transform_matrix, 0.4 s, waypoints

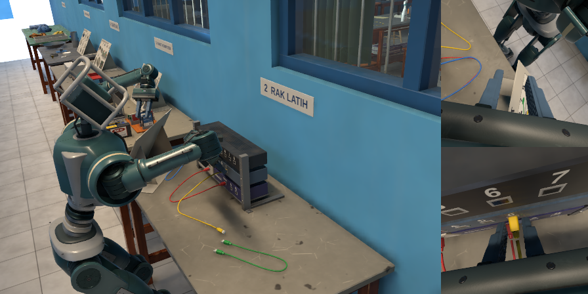R 537 -49 918, 57 -4 -82, -6 -100 1, 23. L 320 246 1135, -46 -45 -76, -70 71 1, 34. Base. Camera -235 -1445 1742, 44 80 -41, 86 -51 -7
right matrix: 0.822 -0.058 0.567 0.537 -0.045 -0.998 -0.037 -0.049 0.568 0.005 -0.823 0.918; gripper: 0.023
left matrix: -0.542 -0.701 -0.464 0.320 -0.538 0.714 -0.448 0.246 0.645 0.007 -0.764 1.135; gripper: 0.034
base: 0.000 0.000 0.000

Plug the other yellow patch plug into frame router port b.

right matrix: 0.821 -0.084 0.565 0.527 -0.066 -0.996 -0.052 -0.049 0.568 0.005 -0.823 0.926
